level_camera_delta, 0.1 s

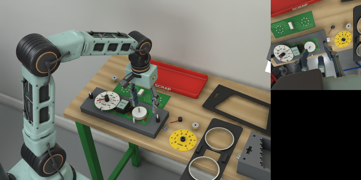R -66 1088 1018, 0 100 -1, 87 0 -48, 69. Base. Camera 1163, -6 70 71, 100 9 0

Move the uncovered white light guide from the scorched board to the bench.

R479519515500500501500 B500500500
